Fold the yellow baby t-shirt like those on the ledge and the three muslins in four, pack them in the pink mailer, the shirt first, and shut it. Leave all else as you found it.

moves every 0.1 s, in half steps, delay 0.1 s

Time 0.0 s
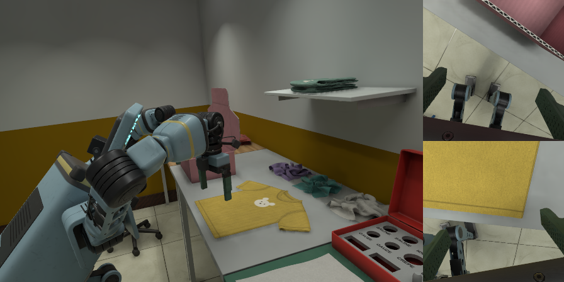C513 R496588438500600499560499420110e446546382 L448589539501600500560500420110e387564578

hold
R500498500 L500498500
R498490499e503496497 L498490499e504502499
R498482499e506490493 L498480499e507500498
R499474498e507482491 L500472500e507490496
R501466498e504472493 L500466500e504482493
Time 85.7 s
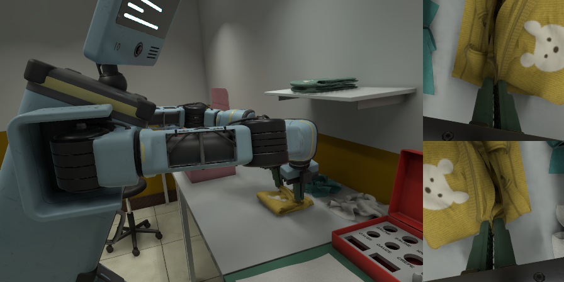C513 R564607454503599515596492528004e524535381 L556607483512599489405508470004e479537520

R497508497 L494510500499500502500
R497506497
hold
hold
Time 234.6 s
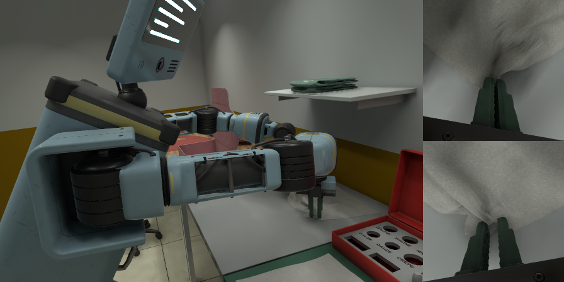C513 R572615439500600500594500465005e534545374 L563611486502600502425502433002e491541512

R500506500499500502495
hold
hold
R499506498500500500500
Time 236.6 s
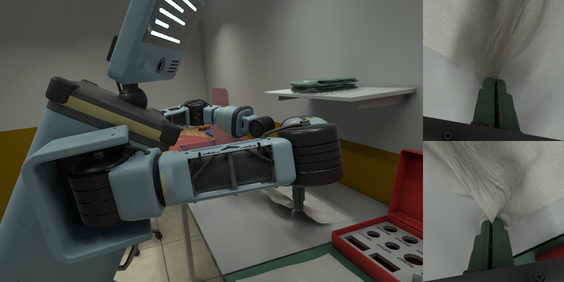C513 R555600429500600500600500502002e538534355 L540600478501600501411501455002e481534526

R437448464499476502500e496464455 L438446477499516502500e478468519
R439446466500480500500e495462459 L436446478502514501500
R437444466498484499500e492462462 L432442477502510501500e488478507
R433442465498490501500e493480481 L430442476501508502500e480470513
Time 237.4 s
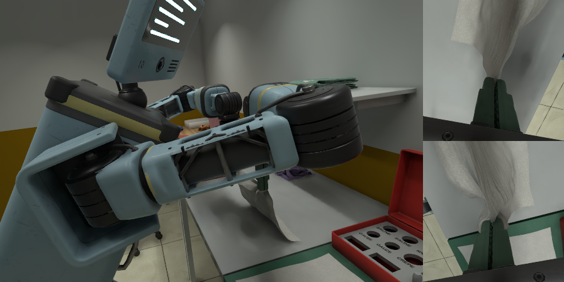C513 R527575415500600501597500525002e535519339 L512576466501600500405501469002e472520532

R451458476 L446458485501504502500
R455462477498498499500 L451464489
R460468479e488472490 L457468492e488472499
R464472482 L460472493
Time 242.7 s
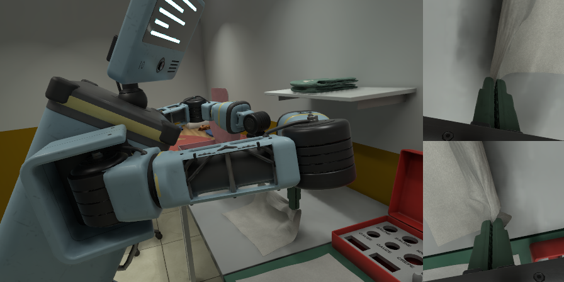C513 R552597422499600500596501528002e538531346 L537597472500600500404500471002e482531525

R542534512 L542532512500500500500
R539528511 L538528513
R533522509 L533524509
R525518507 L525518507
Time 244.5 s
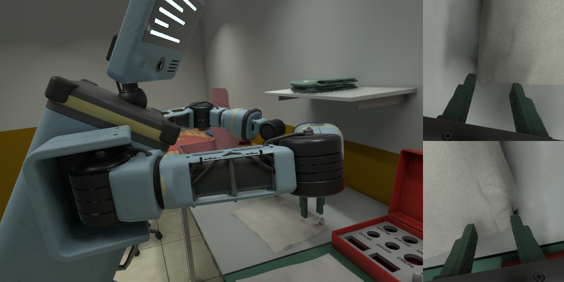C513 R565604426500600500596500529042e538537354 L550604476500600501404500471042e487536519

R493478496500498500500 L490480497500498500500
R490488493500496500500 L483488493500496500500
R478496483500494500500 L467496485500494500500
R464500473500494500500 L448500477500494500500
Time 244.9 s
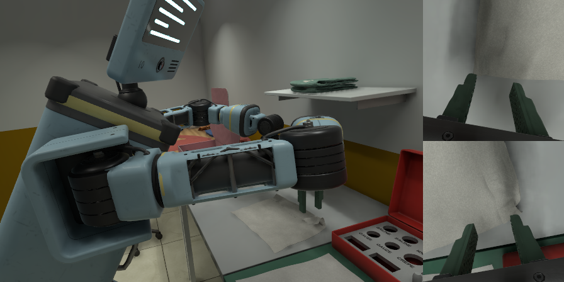C513 R563600425500600500595500531042e538534352 L547600475500600501405501469042e486534520

R450502463500494500500 L430504468500494500500
R441504459500492500500 L420506461500492500500e481492522
R441506459500492500500e495492451 L421506463500492500500e485492517
R444508462500494500500 L428508468500494500500e492494508
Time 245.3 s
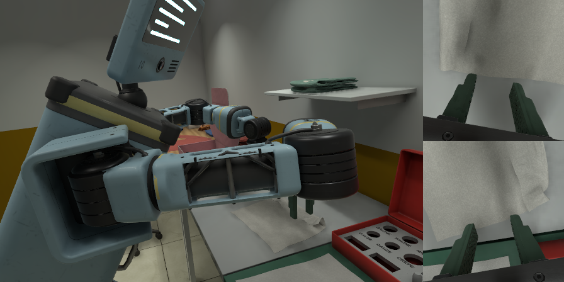C513 R553601417500600501593500536042e538534342 L534601468501600500407501464042e482533525

R452514470500494500500 L439514473500494500500
R459522476498494499500 L451522476500494500500
R466526480498496501500 L460528481500496500500
R472528482499496502500 L467528485500496500500
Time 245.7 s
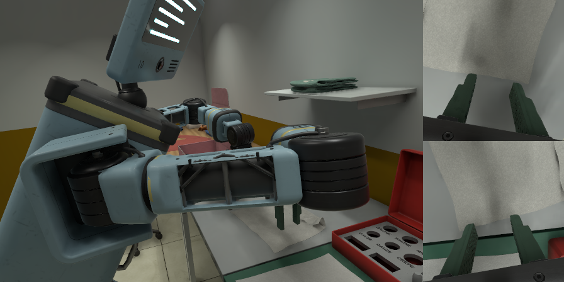C513 R543604410501600500592499540042e537533334 L520604462501600501409502460042e480533527

R477526485 L475526487
R482522489500498500500 L482522491500498500500
R489512495 L489512495
R496504499
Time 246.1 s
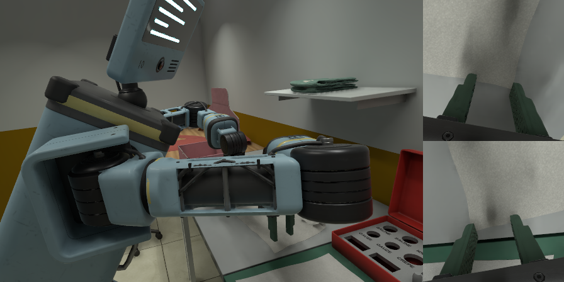C513 R537609407500600500591500542042e536536332 L514609459502600501409502458042e481536526

hold
hold
R499512498500498500500 L504512501500502500500
R497524495 L503524503500506500500
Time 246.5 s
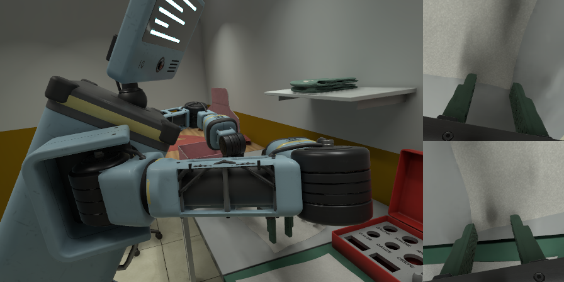C513 R537610407500600500591500542042e536537332 L514610459502600501409502458042e481536526

R497526495 L503526503
R499522496 L505520504
R501514498 L503514503
R500508500 L500510500
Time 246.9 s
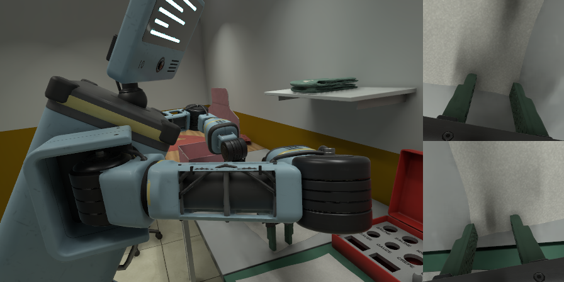C513 R537615406500600500590500543042e536539331 L515615459502600501408502460042e481539526

R500504500
L500504500
R500502500500500500494 L500504500500500500494
hold
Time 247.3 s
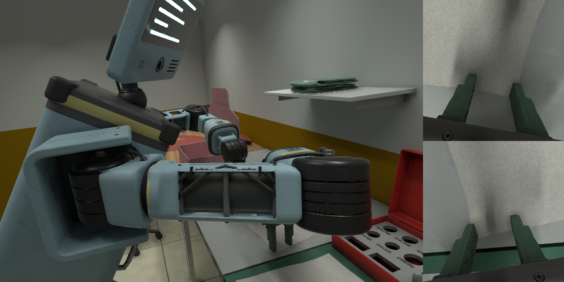C513 R537615406500600500590500543042e536540331 L515615459502600501408502460042e481540526

hold
hold
R500504500500500500497 L502504501500500500497
hold
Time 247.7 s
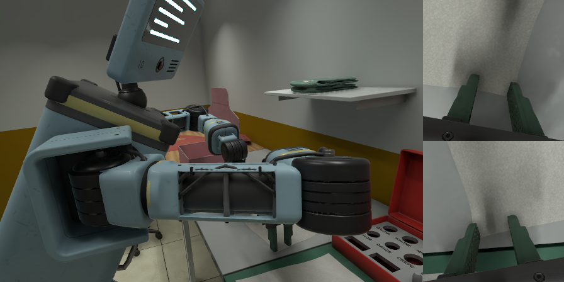C513 R537615406501600500590499543033e536540331 L515615459501600501408502460033e481540526

hold
R500504500500500500496 L499504502502500501495
hold
hold
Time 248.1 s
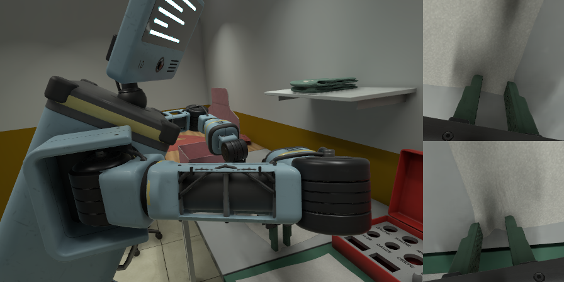C513 R536615406501600500590499543029e536540331 L515615459501600501408501460028e481540526

R500504500500500500495 L500504500500498500497
L500504500500498500497
hold
R500504500500500500496 L499504502500500500495
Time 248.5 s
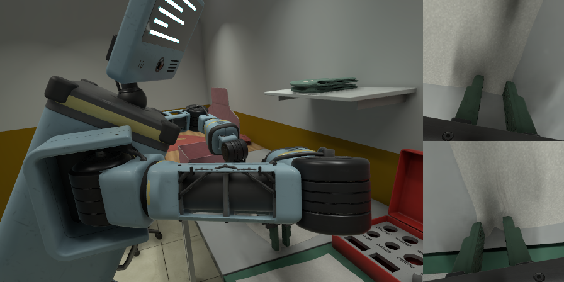C513 R536615406501600500590499543025e536540331 L515615459501600501409501460025e481540526

hold
hold
R500504500500500500496 L500506500500500500496
hold
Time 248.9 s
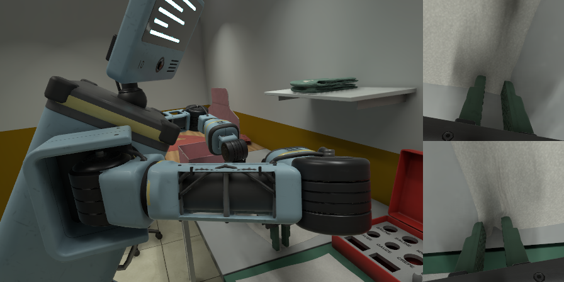C513 R536615406501600500590499543017e536540331 L515615459501600501409501460017e481540526

R500504500500500500495 L502506501500500500495
hold
hold
R500504500500500500494 L499506502502500501493
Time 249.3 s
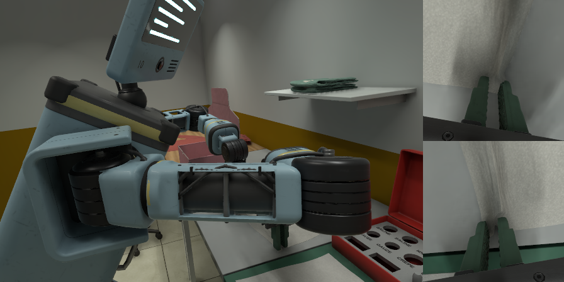C513 R536615406501600500590499543013e536540331 L515615459501600500408501460014e481540526

R500504500500500500494 L499506502502500501493
R501504498500500500495 L499506502500500500495
L499506502500500500495
L500506500500500500495
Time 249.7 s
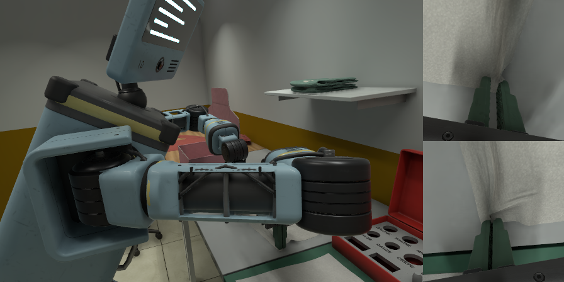C513 R536615406501600501590499543002e536540331 L515615459501600501408501460009e481540526

hold
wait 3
R502502499499506502520 L499502502499500502513
R502500499499510504536 L499500502499502502527
R500496500499508504500 L500494500
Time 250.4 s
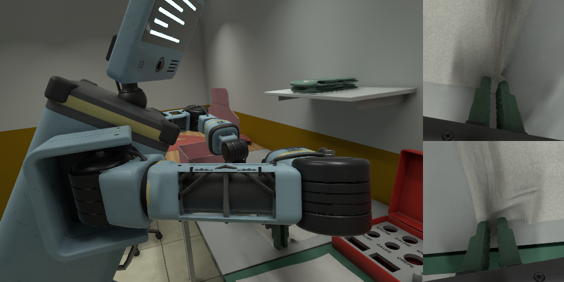C513 R537615406500600500591500540018e536540331 L515615459500600500408500460009e481540526

R499490502499504502516e501490504 L500490500502502501533
R503482503e501484504 L504484501
R507480506 L510482503e503482497
R510482509 L513482504
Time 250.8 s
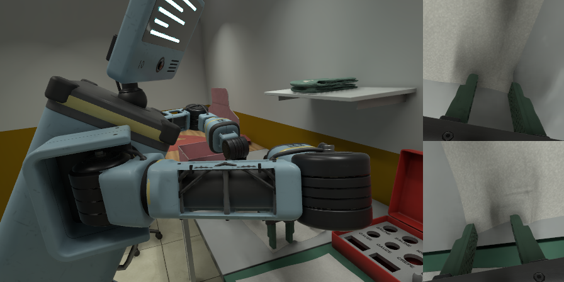C513 R537613406499600500593501538042e536538331 L515613460500600501408500461042e481539526

R510486509 L513486504
R507492506
hold
L500500500
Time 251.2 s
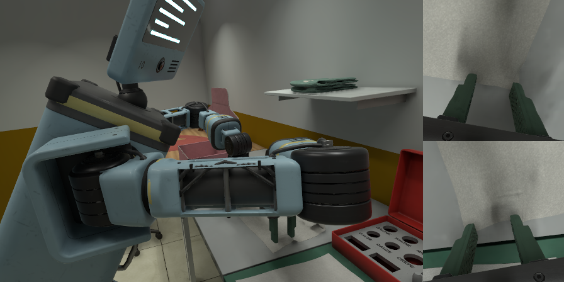C513 R539610408499600500593501538042e537537333 L518610460500600501408501461042e481536526

hold
R498502499500498500500 L500502500
R492512498501490498500 L500510500
R487522496501482498500 L499520498
R485522496500486500500 L497522497
R487518496 L499520498
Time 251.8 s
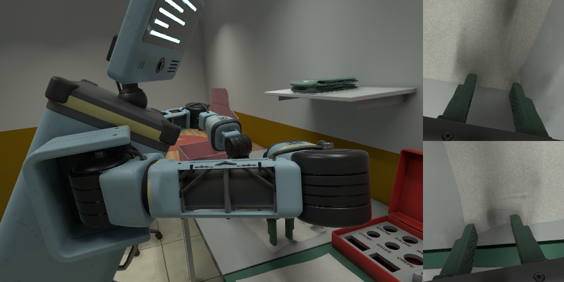C513 R537612407500600500590500544042e537538332 L517612460500600501408500461042e482538525

R490514497 L499514498
R496510499 L500510500
R500506500
hold
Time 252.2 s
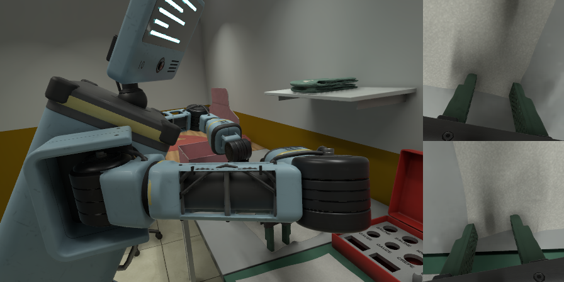C513 R535615407500600500589500546042e537540332 L517615460500600501408501461042e482539525

R500506500499500502494 L500504500500500500494
hold
hold
hold
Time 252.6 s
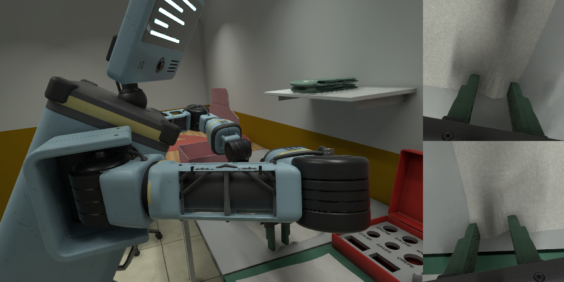C513 R535615407500600500589500547036e537540332 L517615460500600501408501461036e482539525

R498506499500500500497 L500504500500500500497
hold
hold
R500506500499502502496 L499504502500500500496
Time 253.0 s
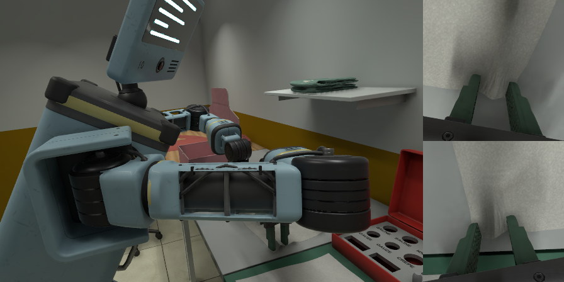C513 R535615407500600500588499547033e537540332 L517615459500600501408501461033e482539525

hold
hold
hold
R501506498499500502497 L502504501500500500497
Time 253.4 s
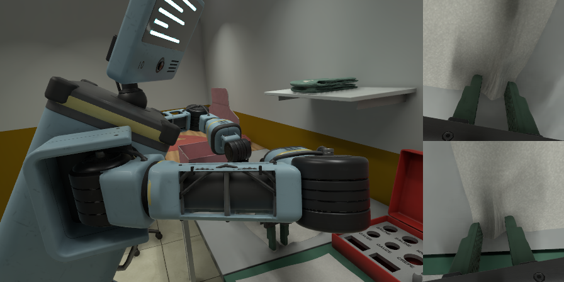C513 R535615407500600500589500546029e537540332 L517615460500600501408501461029e482540525

R501506498499500502505 L502504501500500500495
L500504500500500500490
hold
L499504502500500500510
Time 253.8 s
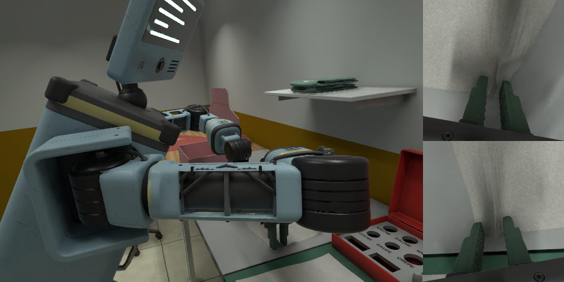C513 R535615407500600500589500546024e537540332 L517615459501600500408501461016e482540525

hold
hold
R498506499500500500503
L500504500499500502496
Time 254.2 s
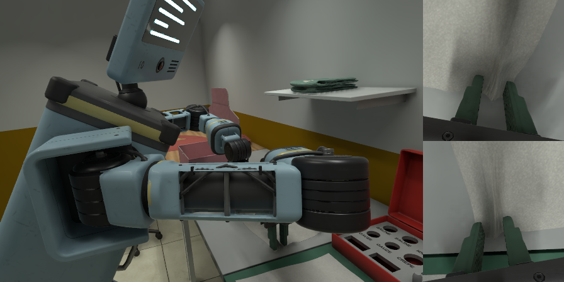C513 R535615407500600500589500546024e537540332 L517615460501600500408501461026e482540525

R501506498499500502496
hold
hold
R498506499
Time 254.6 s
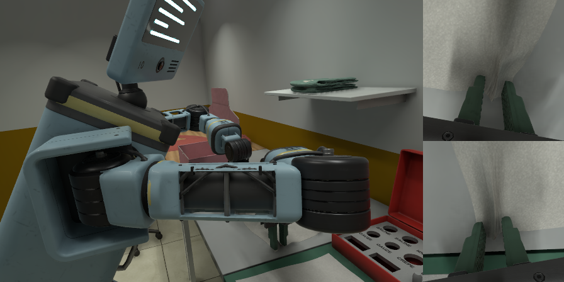C513 R535615407500600501589500547021e537540332 L517615460500600500408500461022e482540525

hold
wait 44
R500506500499500502497 L500504500500500500494
R500506500499500502505
R498506499500502500490 L500504500500500500491
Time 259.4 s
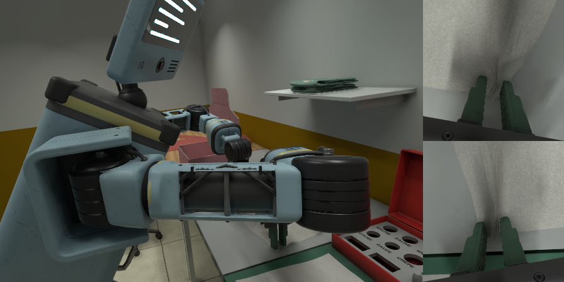C513 R535615407500600500588500547016e537540332 L517615460500600500408500461016e482540525

hold
R499506498499500502511 L500504500502500501509
hold
hold
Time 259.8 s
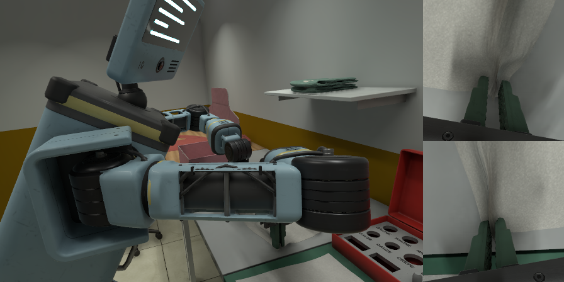C513 R535615407500600500589500546013e537540332 L517615459500600501408501461018e482540525

hold
R500506500500500500496 L499504502500500500496
hold
hold
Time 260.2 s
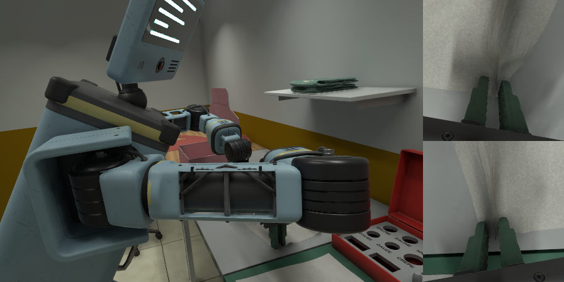C513 R535615407500600501589500547014e537540332 L517615460500600501408501461014e482540525

R501506498499502502493 L500504500499500502493
R501506498499502502493 L500504500499500502493
R500506500500500500495 L501504502500500500495
hold
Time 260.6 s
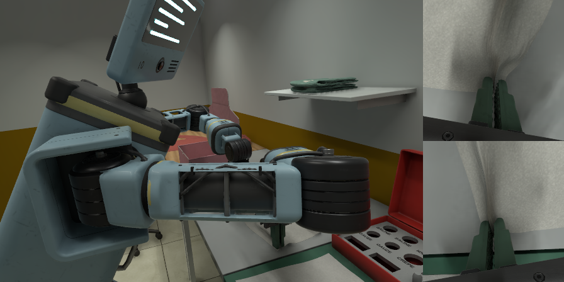C513 R535615407500600501589500546002e537540332 L517615459500600501408500461005e482540525

hold
L500504500
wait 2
R498494499499502502500 L498494501
R494482498499504502500 L498482501500502500500
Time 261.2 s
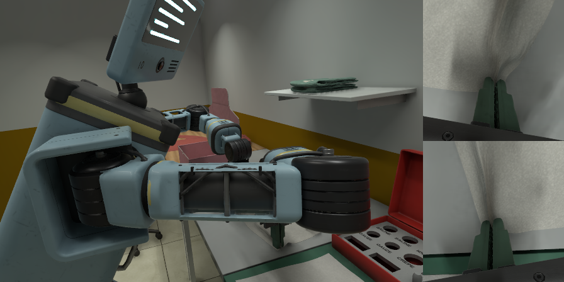C513 R535615407500600500589500546002e537540332 L517615460500600501408500461002e482540525

R490468499500506500500e499476496 L496468501500504500500
R485460500500506500500 L492460500500504500500
R484454500498508499500 L489454501500504500500
R482448499498508499500 L485452500500504500500e492468506
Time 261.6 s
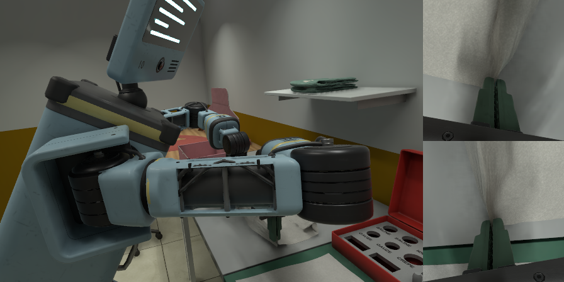C513 R533608407500600500591500542002e536536331 L516608460500600501407501464002e481537526

R477444500499508502500 L484444500500504500500
R473440501499510502500 L479440500500504500500
R469434500500508500500 L473436501501504502500
R465430501500506500500e494458500 L466432501501504502500e495480503
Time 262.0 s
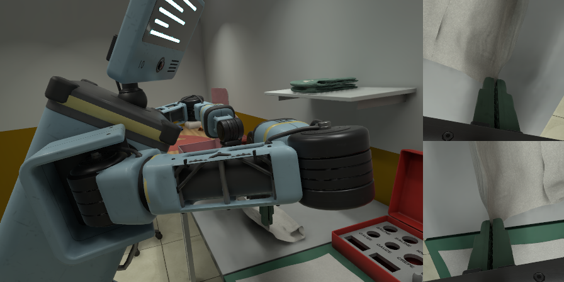C513 R527596407500600500593500536002e536530331 L512596460501600500406501466002e478530528

R460426501499506502500e493454502 L462428502500504500500e478458513
R458426503499508502500e492454506 L458426503500504500500e473446513
R458428503500508500500 L456428500500504500500e475450510
R461434499500506500500 L459436499499504502500
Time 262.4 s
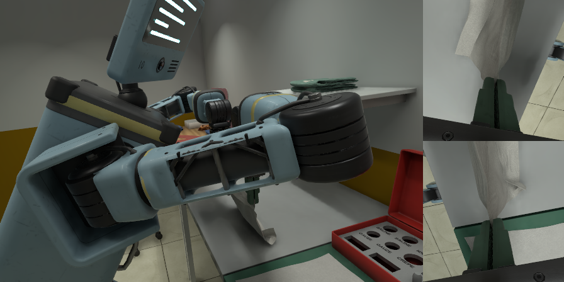C513 R519579407500600500595500531002e534521331 L503580460501600501405501469002e474521531

R465440499 L465442499499504502500
R469448498499502502500 L469448498
R472456496 L471454498
R476460497 L474460497
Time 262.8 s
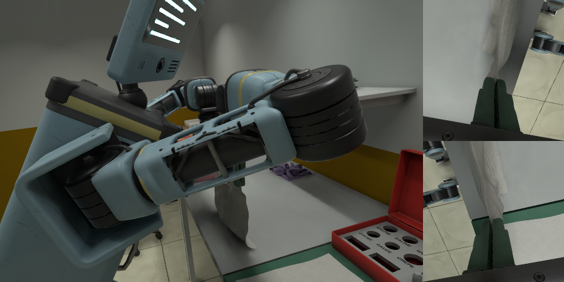C513 R512567407499600500596501528002e532513332 L496567459500600500404500471002e470514532

R478464498 L478466498
R482472497 L482472497
R487478496 L486478498
R488482497 L488482497
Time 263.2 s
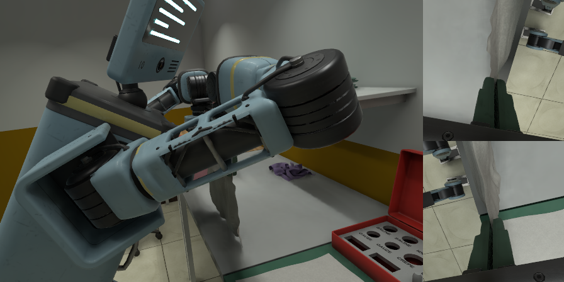C513 R507560406499600500596501528002e531509332 L491560459500600500404500471002e467510532

hold
hold
R500500500 L500500500
hold
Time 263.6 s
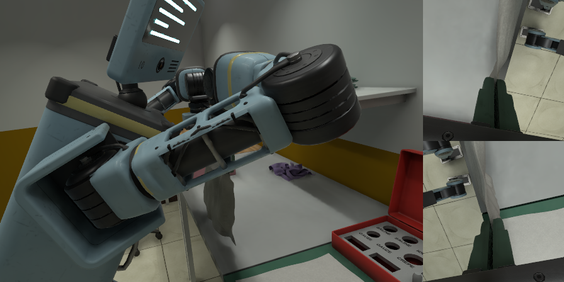C513 R506558406499600500596501528002e531507332 L490559458500600500404500471002e467509532

hold
R506510502e499500502 L506510502
R513520504e501504502 L513520504
R519526505 L519526505
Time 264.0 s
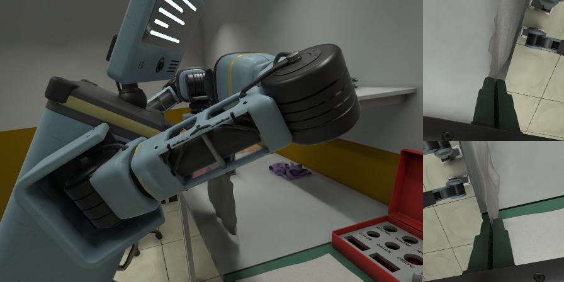C513 R507559406499600500596501529002e530507332 L491560459500600500404500471002e467509532

R523528506 L521528506
R526530509 L525528507501500498500e506514500
R530530511 L531528509e507512498
R537528510 L539528511e509516498
